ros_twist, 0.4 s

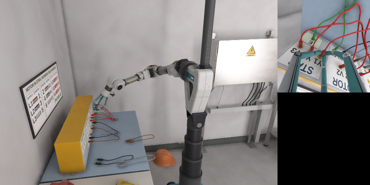R 692 -439 978, 56 1 -83, -1 100 1, 8, tips 0 -15 199, 6 5 197, -6 5 197. Base. Camera 477 1030 1675, -10 -93 -36, -99 11 -3

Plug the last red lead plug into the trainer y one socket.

twist: {linear: {x: 0.026, y: 0.001, z: 0.002}, angular: {x: 0.00, y: 0.01, z: -0.03}}
gripper: {position: 0.028}
thumb: {thumb_x: 0.000, thumb_y: 0.024, thumb_z: -0.013}
index: {index_x: -0.032, index_y: -0.018, index_z: -0.019}
middle: {middle_x: 0.033, middle_y: -0.019, middle_z: -0.019}
cmd_vel: {linear: {x: 0.000, y: 0.000}, angular: {z: 0.000}}
